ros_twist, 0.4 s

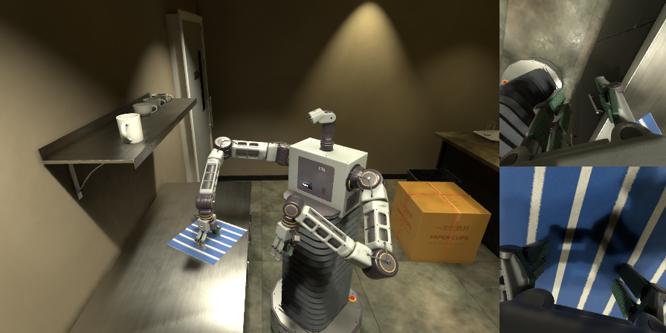R 580 -289 3, 0 0 -100, -97 -26 0, 110. L 471 102 105, 13 -12 -98, 98 -10 14, 55. Camera 1216 727 944, -62 -67 -41, -73 68 -3

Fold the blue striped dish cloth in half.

right_twist: {linear: {x: 0.021, y: 0.046, z: 0.040}, angular: {x: 0.00, y: 0.00, z: -0.03}}
right_gripper: {position: 0.100}
left_twist: {linear: {x: 0.050, y: -0.232, z: 0.032}, angular: {x: 0.10, y: 0.17, z: 0.41}}
left_gripper: {position: 0.051}
